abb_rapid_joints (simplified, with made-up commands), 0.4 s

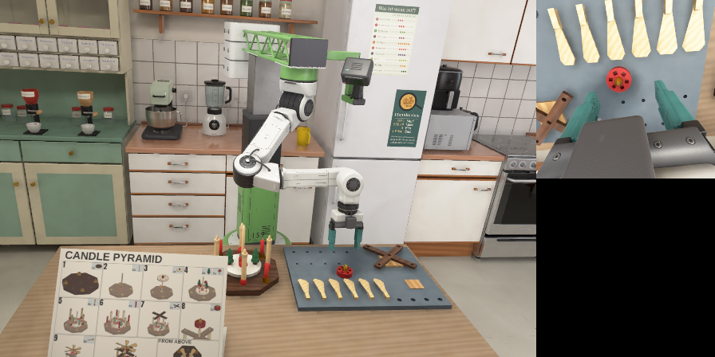R joints 55 63 -109 129 51 -92 85, 739 52 135, 12 -2 -99, -14 -99 0, 80. Torso joints 529. Base. Camera 1811 -602 834, -88 30 -36, 30 95 6
MoveAbsJ [54.6,63.5,-109.0,128.7,50.9,-92.5,85.3], v10, fine, tool0;
g_MoveTo 80.0;
Set_torso [528.7];
Set_base [0.0,0.0,0.0];

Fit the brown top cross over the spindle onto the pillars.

MoveAbsJ [39.4,58.4,-105.3,123.5,51.5,-96.0,96.0], v300, fine, tool0;
Set_torso [529.8];
Set_base [0.2,-0.1,0.0];
